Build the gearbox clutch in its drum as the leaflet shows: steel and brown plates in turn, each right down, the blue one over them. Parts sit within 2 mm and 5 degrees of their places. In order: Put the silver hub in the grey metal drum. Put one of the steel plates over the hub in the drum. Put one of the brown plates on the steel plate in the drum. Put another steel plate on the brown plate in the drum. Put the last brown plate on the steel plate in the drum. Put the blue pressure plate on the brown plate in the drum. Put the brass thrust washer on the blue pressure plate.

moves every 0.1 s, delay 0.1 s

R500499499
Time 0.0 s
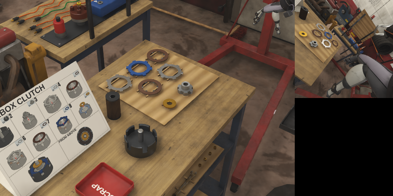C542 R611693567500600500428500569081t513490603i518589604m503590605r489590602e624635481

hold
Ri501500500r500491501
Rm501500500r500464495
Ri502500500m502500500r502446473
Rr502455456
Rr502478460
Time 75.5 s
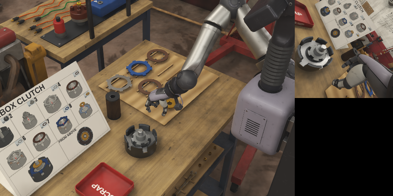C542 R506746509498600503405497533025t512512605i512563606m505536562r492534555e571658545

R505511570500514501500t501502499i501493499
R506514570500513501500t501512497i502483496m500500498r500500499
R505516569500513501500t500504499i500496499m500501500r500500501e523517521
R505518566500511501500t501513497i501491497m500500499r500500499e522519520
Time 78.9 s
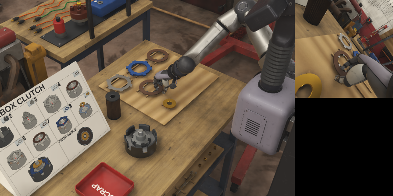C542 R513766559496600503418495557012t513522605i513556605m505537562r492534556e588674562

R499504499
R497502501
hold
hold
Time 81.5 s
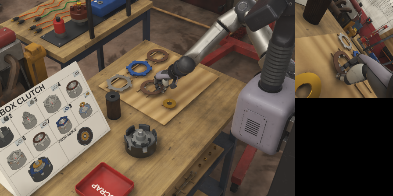C542 R512766560496600502418496557004t513528604i513552605m505537557r492534551e588674562

R500492498m500500498r500500498
hold
Rm500501498r500501498
hold
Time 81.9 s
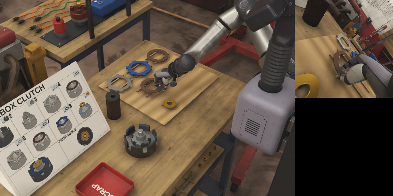C542 R512763560496600502418496557004t513528604i513552605m505537554r492534548e589672562

hold
R499495494
R498491487501499500500r500501499e500497499
R496485474501495500500
R495480463501491500500
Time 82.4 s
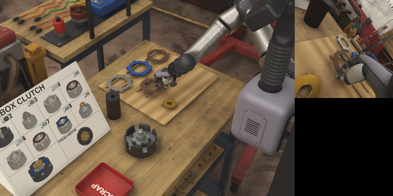C542 R512762558496600503418495557004t513528604i513552605m505538553r492535547e589671561

R494477451501485500500
R493475442501481500500
R492476438501477501500
R492478436501475501500e489484487
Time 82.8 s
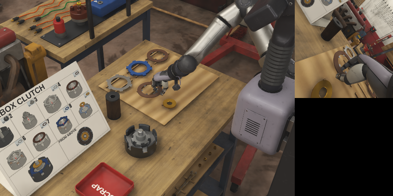C542 R510754540495600503408494539004t513528604i513552605m505538553r492536547e586665557

R492480437501474501500
R492482437500474501500
R492484437500475501500
R492486436500475501500
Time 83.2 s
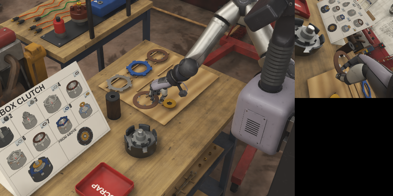C542 R507748519493600502401493511004t513528604i513552605m505538553r492536547e581660552

R492488435501476501500e476491479
R492491436501478501500
R493497442500484501500
R494502452500489500500
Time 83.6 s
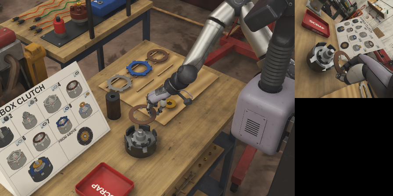C542 R504745499492600502401492486004t513528604i513552605m505538553r492536547e572657545

R496505466
R497505477
hold
R499501495499500501500
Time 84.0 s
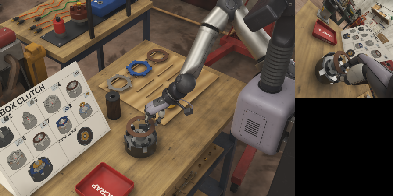C542 R503746489492600501402493481004t513528604i513552605m505538553r492536547e566658540

R500500498
hold
hold
hold
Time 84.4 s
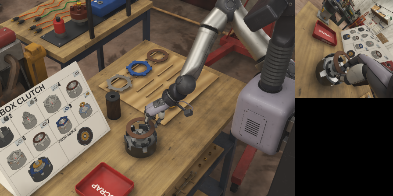C542 R503747489492600501402492482004t513528604i513552605m505538553r492536547e566659541

hold
hold
R500500500
R500500501
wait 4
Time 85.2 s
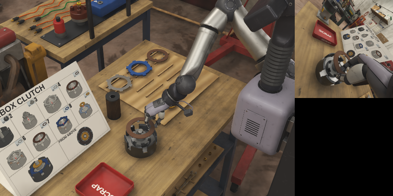C542 R503747489492600501402492482004t513528604i513552605m505538553r492536547e566659541

R501504500501499500500
R501509500501498500500
R501514500
R500516500500498500500
R500515500
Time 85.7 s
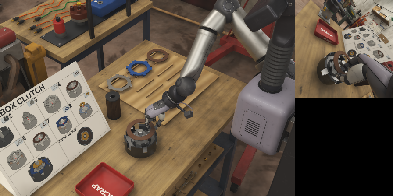C542 R503751490492600501402492480004t513528604i513552605m505538553r492536547e565662542

R500513499e495513506
Re496510504
hold
hold
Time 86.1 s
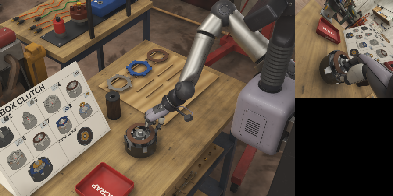C542 R503754490492600501403492479004t513528604i513552605m505538553r492536547e563665543

hold
R501502500
R501504500
hold
hold
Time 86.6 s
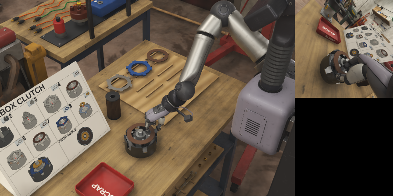C542 R504755490492600501403492479004t513528604i513552605m505538553r492536547e563666544

R500501499
Rt500509497i501490497
Rt500503499i500497499
Rt500499500i500501500
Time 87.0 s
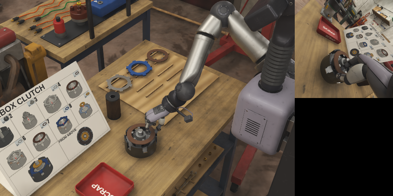C542 R504755490492600501403492479004t513529604i513552605m505538553r492536547e563666544

Rt500498500i500502500
Rt500497500
hold
hold
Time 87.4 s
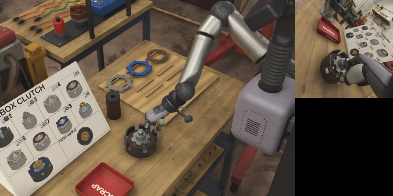C542 R503755490492600501403492479006t513528604i513554605m505538553r492536547e563666544

Rt500496501
R500500500
R501495500
R502489500t501495501
R502481499t500498500m500500502r500499503
R502477499m500499506r500498505
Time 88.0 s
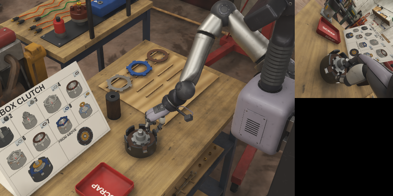C542 R504752490492600501403492479010t513523605i513554605m505538553r492536547e564664543

R502479499m500499504r500498506
R502484500m500499506r500499505
R501491500m500500504r500500504
Rm500500504
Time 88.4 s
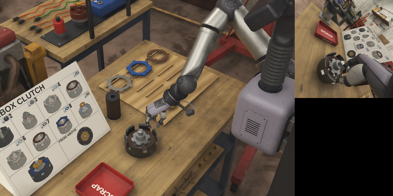C542 R504747490492600501403492479010t513523604i513555605m505536560r492534554e567658542

hold
R500499499m500500502
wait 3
Ri500501500
Rt500497501i500506501m499500503
Rt499486502i501515502m499503517
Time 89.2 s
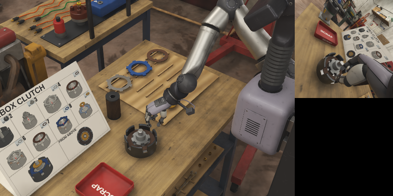C542 R504746490492600501403492479010t513523604i513555605m506536563r492534555e567658542

Rt500475501i503526501m498521536
Rt500472498i506527498m498542538
Rt501478497i505520497m501549525
Rt500487497i504510497m502532508
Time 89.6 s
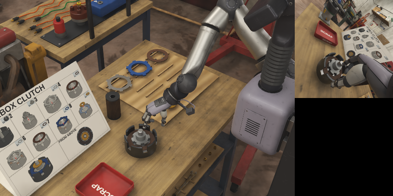C542 R504746490492600501403492479061t513499605i517582606m503563602r492534555e567658541

Rm502518500
hold
Ri501503499
hold
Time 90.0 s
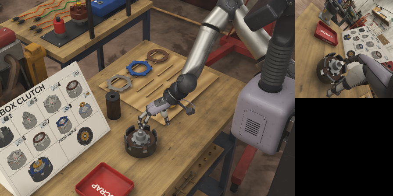C542 R504746490492600501403492479081t512490603i519587605m505589605r492534555e567658541

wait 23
R499498506t500506501i500497500m500497500
R497497514500501499500t500515501i500489500m500488500
R494498528500503499500t500516501i500489500m500487500e512498508
R490500540500506499500t500513500i500492499m500487500e514499510
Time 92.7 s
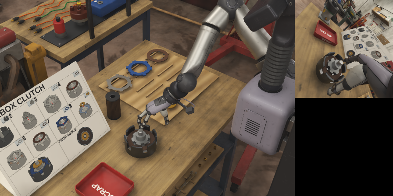C542 R504746492492600501403492479077t513495604i520584606m505586605r492534555e568657542

R486503552500509498500t500512500i500491499m500488500e514501511
R483506560500512498500t500514500i500488500m500488500e510501509
R482509563500513497500t500508500i500487500m500488500e505502506
R481511564500514498500t500505500i500490500m500493500
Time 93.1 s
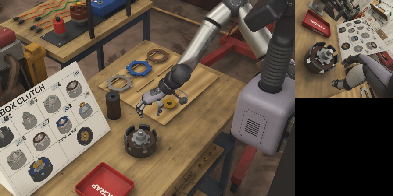C542 R500747507494600501401494488045t513512605i520570605m505569605r492534555e573657545

R480512564500515497500t500503500i500495500m500495500
R480513564500516497500i500497500m500497500
R479514563500515497500m500498500
R479514563499515498500t501511498i500494499m500494499r500500498e481509491
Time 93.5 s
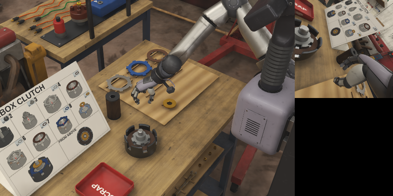C542 R493751531498600501400498506030t513518605i520560605m505561605r492534555e570658544

R478514563499514499500t500504500i500498500m500499500r500499500e486521504
R478514563499514499500t500499500i500501500r500500501e494534519
R479514560500512499500
R480514557500510498500
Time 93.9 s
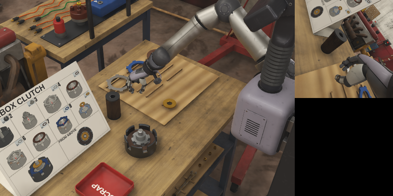C542 R486756551500600500403500522025t513522604i520559605m505559605r492534555e567667548

R483512548500506499500
R486509539500504499500
R490506528
R493504518
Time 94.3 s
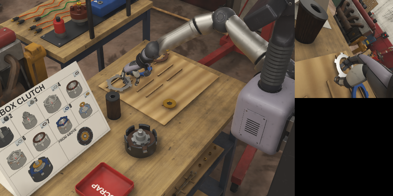C542 R481760566502600499404502529028t513519604i520560605m505559605r492534556e567679553

hold
R499500503
hold
hold
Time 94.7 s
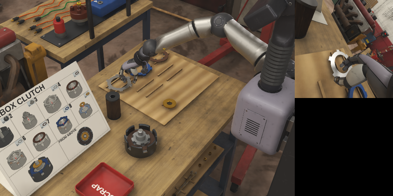C542 R479762571502600499405502530028t513519604i520560605m505559605r492534556e566684554

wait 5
R500498498
hold
hold
R500499498
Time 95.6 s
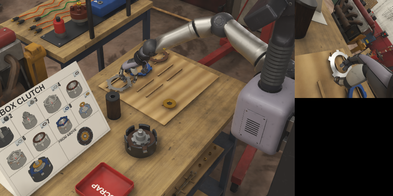C542 R479761571502600499405502530028t513519604i520560605m505559605r492534556e566683554

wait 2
R500503499
R500507499
R500510499
R500510499
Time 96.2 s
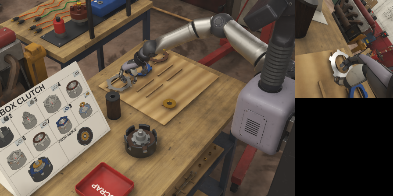C542 R479763571502600499405502530028t513519604i520560605m505559605r492534556e566684554

R500508499
R501506499
R505502498
R510500496
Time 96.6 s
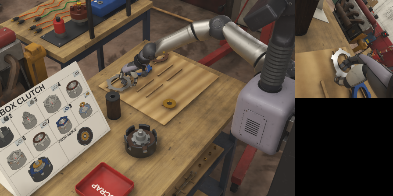C542 R479766571502600499405502530028t513519604i520560605m505559605r492534556e565686554

R514499495
R515499494
R510502496i500499500
R504505497
